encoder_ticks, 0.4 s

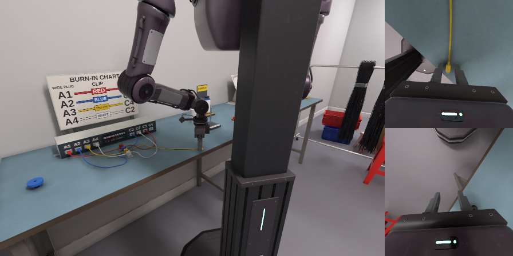R joints -4 -3 26 96 -22 -92 25, 404 -347 897, 0 0 -100, 48 88 0, 44. L joints 1 23 -48 89 -45 -66 -14, 283 76 797, -1 0 -100, 96 -29 0, 29. Torso joints 916. Base. Camera -533 278 1230, 91 -18 -37, -20 -98 -1
2007,2017,2339,3141,1798,1004,2334,44,2065,2314,1504,3066,1531,1296,1886,29,916,0,0,2048

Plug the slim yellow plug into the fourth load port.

2007,2016,2339,3141,1798,1004,2334,44,2068,2316,1495,3060,1543,1304,1882,0,916,0,0,2048
